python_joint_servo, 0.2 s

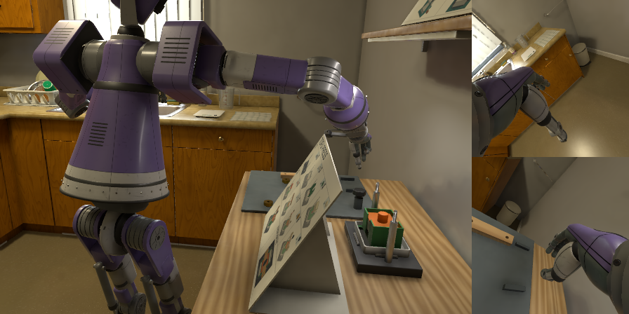R joints 75 85 -94 77 78 -11 5, 458 -596 974, 22 -20 -95, 97 -2 23, 35, tips 15 22 124, 24 72 125, 6 71 125, -10 40 66. L joints 52 44 -23 121 43 -101 38, 464 227 1121, 0 0 -100, -100 0 0, 96, tips 15 12 123, 21 -106 124, 4 -106 125, -13 -107 122. Torso joints 527. Base. Camera -851 -656 1356, 89 36 -29, 38 -93 2
right.servo_j([1.310, 1.480, -1.635, 1.341, 1.360, -0.185, 0.086])
right.gripper.move(0.035)
right.move_thumb(0.015, 0.022, 0.124)
right.move_index(0.024, 0.072, 0.125)
right.move_middle(0.006, 0.071, 0.125)
right.move_ring(-0.010, 0.040, 0.066)
left.servo_j([0.901, 0.770, -0.403, 2.112, 0.746, -1.766, 0.659])
left.gripper.move(0.096)
left.move_thumb(0.015, 0.012, 0.123)
left.move_index(0.021, -0.106, 0.124)
left.move_middle(0.004, -0.106, 0.125)
left.move_ring(-0.013, -0.107, 0.122)
torso.move(0.527)
base.move(0.000, 0.000, 0.000)

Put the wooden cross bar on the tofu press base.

right.servo_j([1.465, 1.382, -1.698, 1.379, 1.527, -0.398, -0.053])
right.move_thumb(0.015, 0.021, 0.124)
right.move_index(0.024, 0.072, 0.126)
right.move_ring(-0.010, 0.041, 0.066)
left.servo_j([0.898, 0.770, -0.403, 2.111, 0.746, -1.763, 0.658])
